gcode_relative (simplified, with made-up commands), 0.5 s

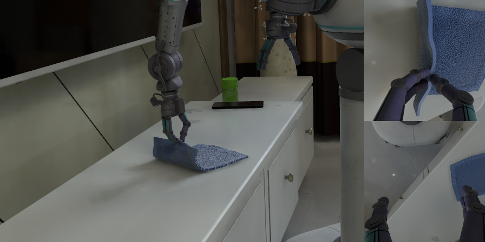R 273 41 627, 0 0 -100, 0 100 0, 83, tips 0 -50 96, 8 49 97, -8 49 97. L 314 290 482, 2 -10 -99, 19 -98 11, 0, tips 0 12 96, 8 1 96, -8 0 96. Camera -871 830 826, 88 -41 -23, -44 -90 -6

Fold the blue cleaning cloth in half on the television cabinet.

T2 G91 G1 X19.2 Y-80.1 Z7.1 A0.6 B0.0 C1.7 S0.0
